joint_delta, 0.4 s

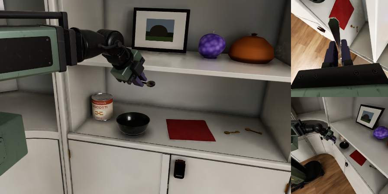R joints 30 12 5 0 -46 -93, 520 -275 292, 60 -35 -72, 64 -33 69, 12. Torso joints 688. Camera -200 -437 506, 92 18 -35, 20 -98 4

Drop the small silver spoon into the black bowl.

R500499499500509500488 T452
